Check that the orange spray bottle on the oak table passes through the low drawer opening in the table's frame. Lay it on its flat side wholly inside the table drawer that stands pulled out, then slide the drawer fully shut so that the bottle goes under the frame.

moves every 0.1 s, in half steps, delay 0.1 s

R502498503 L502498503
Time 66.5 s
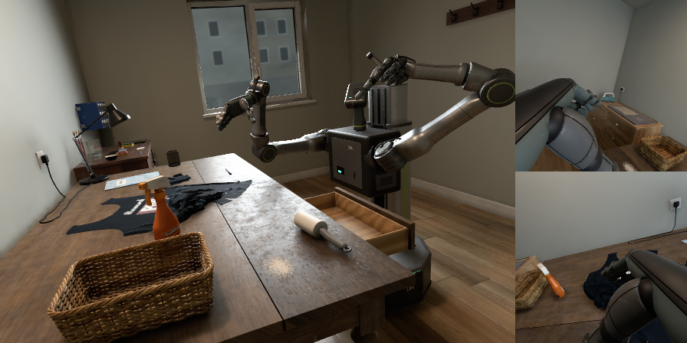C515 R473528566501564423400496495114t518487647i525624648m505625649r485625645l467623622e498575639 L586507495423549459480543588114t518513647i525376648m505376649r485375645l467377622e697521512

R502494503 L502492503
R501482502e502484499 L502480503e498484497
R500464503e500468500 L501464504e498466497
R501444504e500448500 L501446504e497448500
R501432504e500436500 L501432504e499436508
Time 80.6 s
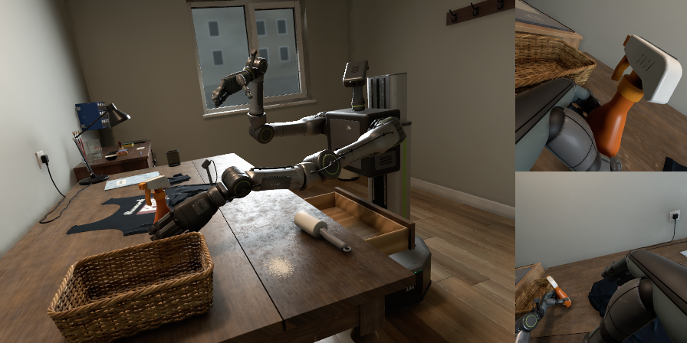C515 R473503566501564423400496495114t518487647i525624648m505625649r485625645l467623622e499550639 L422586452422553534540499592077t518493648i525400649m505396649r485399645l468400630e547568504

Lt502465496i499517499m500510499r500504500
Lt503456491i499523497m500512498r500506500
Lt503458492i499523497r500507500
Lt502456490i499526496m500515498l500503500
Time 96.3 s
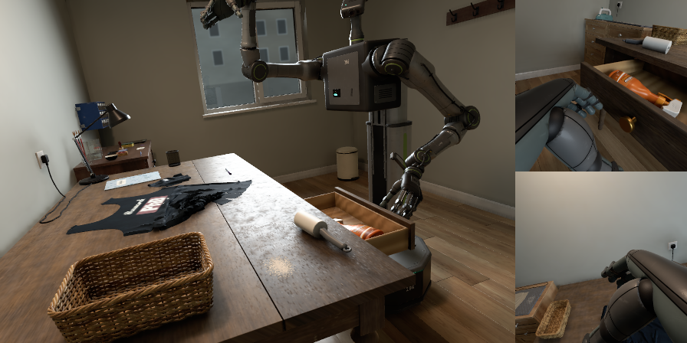C515 R473428566501564423400496495114t518487647i525624648m505625649r485625645l467623622e499475639 L610624523431572501505504600099t518503648i525386649m505386649r485385644l468387627e717558589

hold
hold
hold
hold
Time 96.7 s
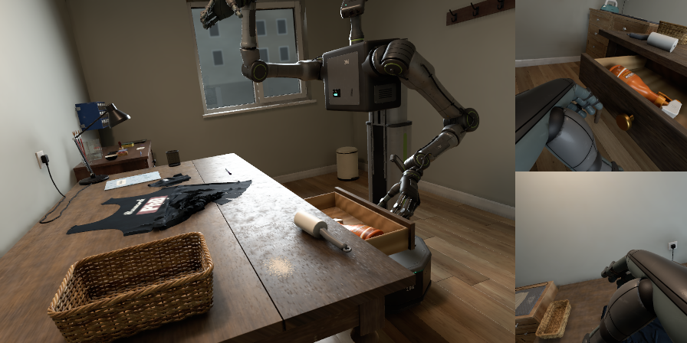C515 R474428566501564423400496495114t518487647i525624648m505625649r485625645l467623622e499475639 L608625523430571502503500600099t518503648i525386649m505386649r485385644l468387627e717559588

L485498497
L470498491
L459498487
L455498485
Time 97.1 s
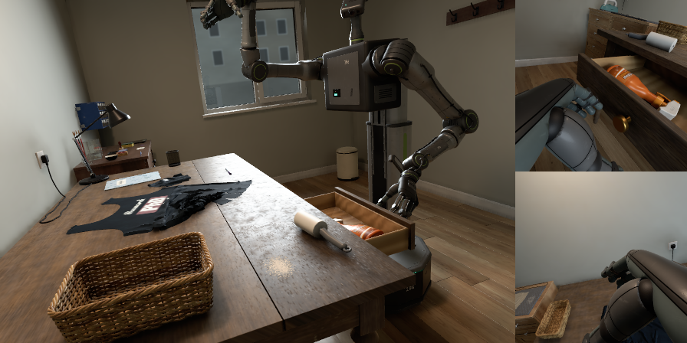C515 R473428566501564423400496495114t518487647i525624648m505625649r485625645l467623622e499475639 L605625522430571502503500600099t518503648i525386649m505386649r485385644l468387627e714561587

L452498484
L449498484
L437496481
L423498477
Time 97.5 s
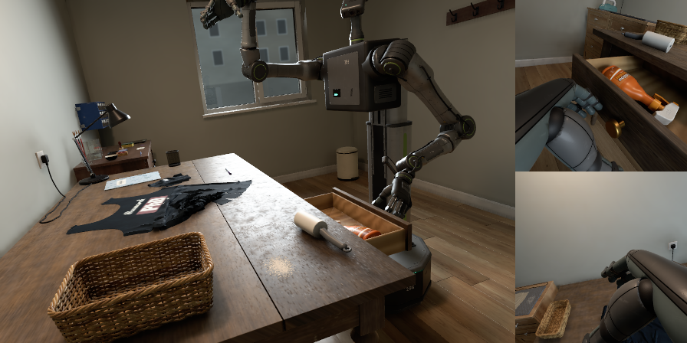C515 R474428566501564423400496495114t518487647i525624648m505625649r485625645l467623622e499475639 L597625519430571502503500600099t518503648i524386649m505386649r485385644l468387627e709567583

L405498470
L392498466
L381498462
L375496461i502499500
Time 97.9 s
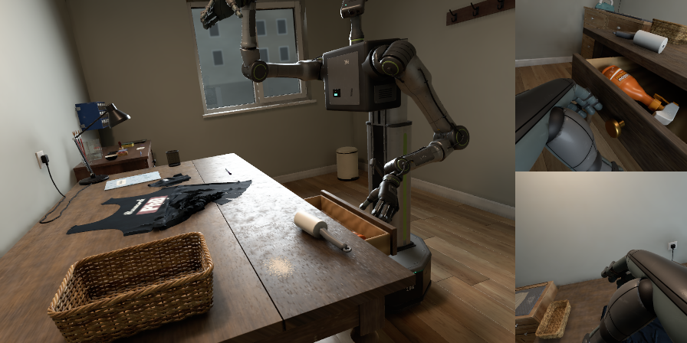C515 R473428566501564423400496495114t518487647i525624648m505625649r485625645l467623622e499475639 L581625514430571502503500600099t518503648i524386649m505386649r485385644l468387627e697577576

L374496459
L374496459
L377496460i502500500
L384496462
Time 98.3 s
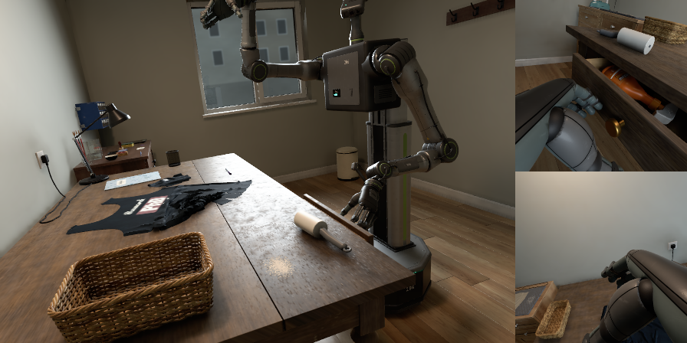C515 R473428566501564423400496495114t518487647i525624648m505625649r485625645l467623622e499475639 L561625508430571502503500600100t518503648i525385649m505386649r485385644l468387627e679586566

L398496468
L416496474
L438496483
L455496487i501501500
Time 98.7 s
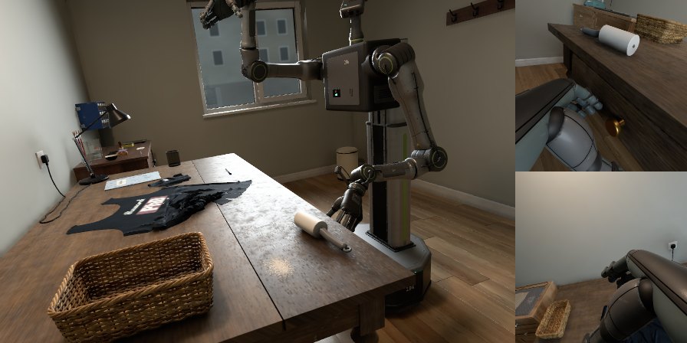C515 R473428566501564423400496495114t518487647i525624648m505625649r485625645l467623622e498475639 L546625503430571502503500600100t518503648i525385649m505386649r485385644l468387627e665590559

L468496492
L477496493
L483496495
L488498497
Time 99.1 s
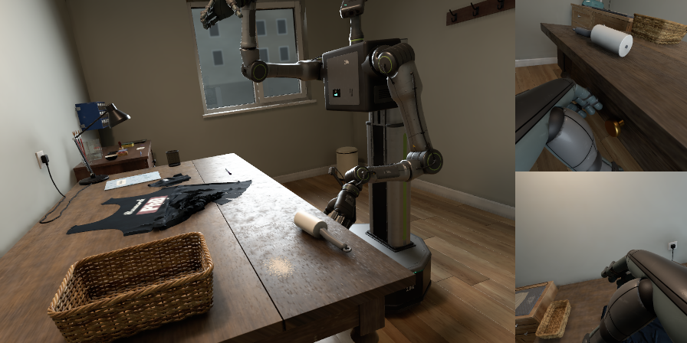C515 R474428566501564423400496495114t518487647i525624648m505625649r485625645l467623622e498475639 L542625501430571502503500600099t518503648i525386649m505386649r485385644l468387627e661590557

L490498500
L492498499
L492498499
L492498499
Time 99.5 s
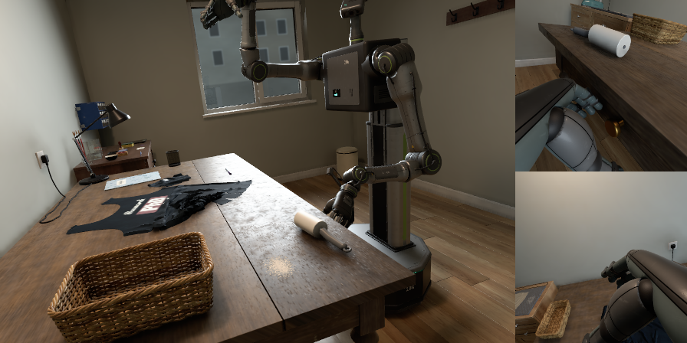C515 R473428566501564423400496495114t518487647i525624648m505625649r485625645l467623622e498475639 L540625501430571502503500600099t518503648i525386649m505386649r485385644l468387627e660591557

L492498499i502500501
L490498500
hold
Li503497500
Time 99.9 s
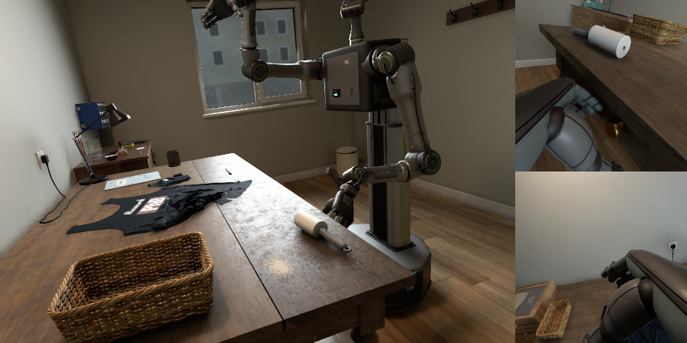C515 R474428566501564423400496495114t518487647i525624648m505625649r485625645l467623622e499475638 L540625501430571501502500600098t518503648i524388650m505386649r485385644l468387627e659591556

L491500502501504502500
R500500503 Li504496499
hold
Li505495499
L501498504
L517498509
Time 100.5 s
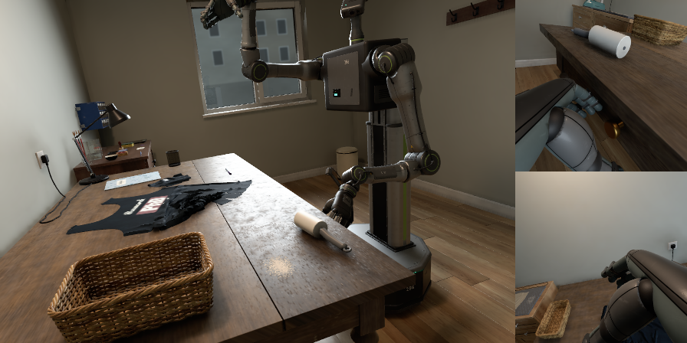C515 R474428566501564423400496495114t518487647i525624648m505625649r485625645l467623622e499475638 L540625501430571501501500600098t518503648i524388649m505386649r485385644l468387627e659591557

L541492516i505495499
L565482525
R505496506 L586472532i499500500
L594460533i497503500
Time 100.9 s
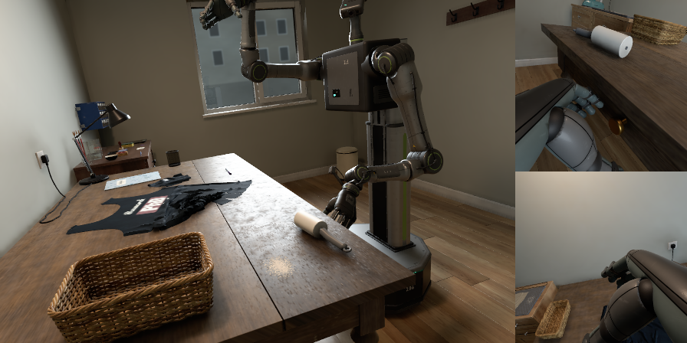C515 R473428566501564423400496495114t518487647i525624648m505625649r485625645l467623622e498475639 L546624503430571502503500600101t518503648i529383649m505386649r485385644l468387627e667589560

L594448533i497503501
L592438532
L585434530i499501500
R500498503 L574434526
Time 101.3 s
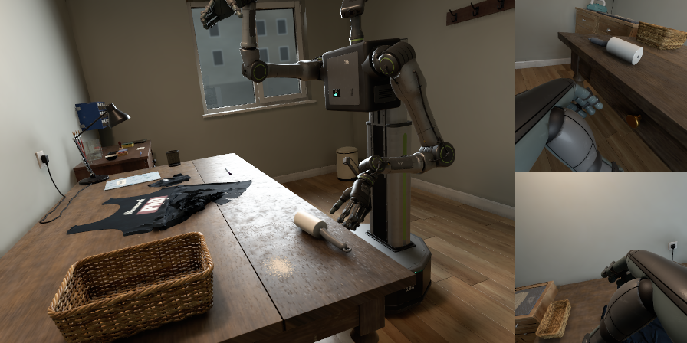C515 R474428566501564423400496495114t518487647i525624648m505625649r485625645l467623622e498475639 L561616508430571502503500600099t518503648i526385649m505386649r485385644l468387627e682584564

L559442523
L544452517
L530466512
hold
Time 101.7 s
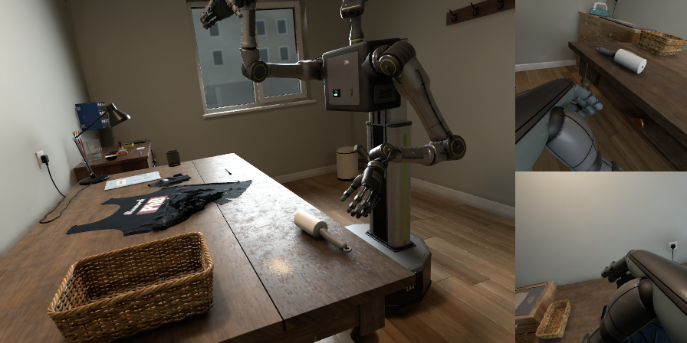C515 R473428566501564423400496495114t518487647i525624648m505625649r485625645l467623622e498475639 L571607511430571502503500600099t518503648i525386649m505386649r485385644l468387627e691580565

L508490504
hold
hold
hold
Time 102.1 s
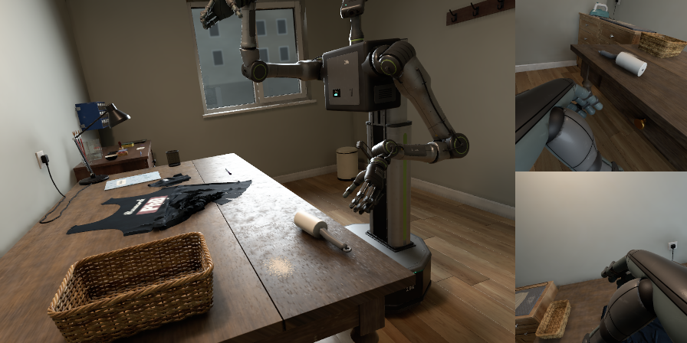C515 R473428566501564423400496495114t518487647i525624648m505625649r485625645l467623622e498475639 L572605511430571503503500600099t518503648i525386649m505386649r485385644l468387627e692579564

hold
hold
hold
hold
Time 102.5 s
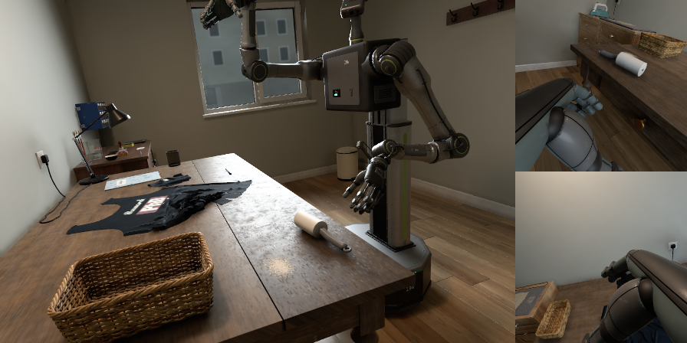C515 R473428566501564423400496495114t518487647i525624648m505625649r485625645l467623622e498475639 L572605511429571503503500600099t518503648i525386649m505386649r485385644l468387627e692579564

hold
hold
hold
hold
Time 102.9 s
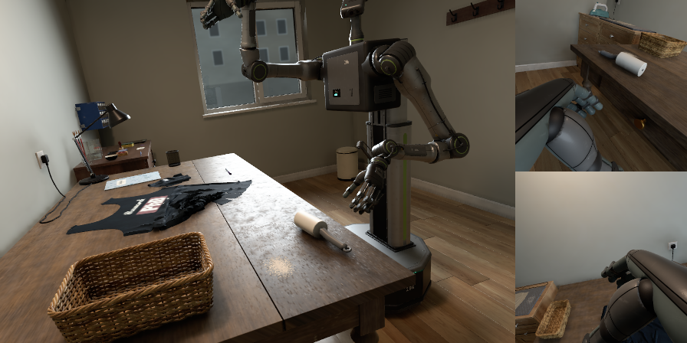C515 R473428566501564423400496495114t518487647i525624648m505625649r485625645l467623622e498475639 L572605511429571503503500600099t518503648i525386649m505386649r485385644l468387627e692579564

done
